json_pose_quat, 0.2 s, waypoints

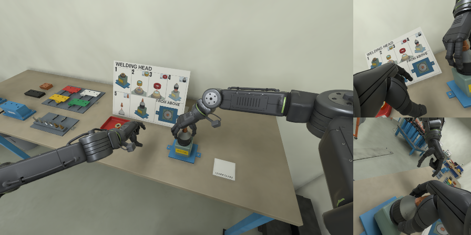R 503 -81 124, 0 0 -100, 1 100 0, 57, tips 13 5 104, 20 74 106, 5 74 106, -8 34 55, -18 33 50. L 501 90 143, 20 -36 -91, -95 16 -27, 39, tips 13 -4 104, 13 -75 105, 6 -36 62, -8 -34 56, -18 -33 50. Base. Head -6 45. Camera 136 -9 603, 70 -7 -71, -11 -99 0
{"right": {"position": [0.503, -0.081, 0.124], "rotation": [0.000, -0.007, -1.000, 0.000], "gripper": 0.057, "thumb": [0.013, 0.005, 0.104], "index": [0.020, 0.074, 0.106], "middle": [0.005, 0.074, 0.106], "ring": [-0.008, 0.034, 0.055], "little": [-0.018, 0.033, 0.050]}, "left": {"position": [0.501, 0.090, 0.143], "rotation": [0.036, 0.613, -0.761, 0.210], "gripper": 0.039, "thumb": [0.013, -0.004, 0.104], "index": [0.013, -0.075, 0.105], "middle": [0.006, -0.036, 0.062], "ring": [-0.008, -0.034, 0.056], "little": [-0.018, -0.033, 0.050]}, "base": [0.000, 0.000, 0.000], "head": [-0.105, 0.787]}

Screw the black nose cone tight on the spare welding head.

{"right": {"position": [0.502, -0.080, 0.124], "rotation": [-0.001, 0.001, -1.000, -0.002], "thumb": [0.013, 0.005, 0.105], "middle": [0.005, 0.075, 0.106], "little": [-0.018, 0.033, 0.049]}, "left": {"rotation": [0.037, 0.612, -0.761, 0.211], "ring": [-0.008, -0.034, 0.055], "little": [-0.018, -0.033, 0.049]}}
